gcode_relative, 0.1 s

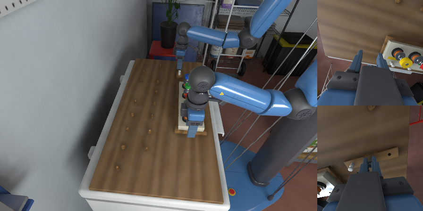R 494 -316 51, 0 0 -100, -11 -99 0, 13. L 453 234 123, 0 0 -100, 5 -100 0, 44. Base. Camera 541 684 654, 5 -72 -69, -100 -10 2

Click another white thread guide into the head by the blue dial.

T1 G91 G1 X-0.7 Y1.8 Z6.4 A0.0 B0.0 C0.0 S0.0
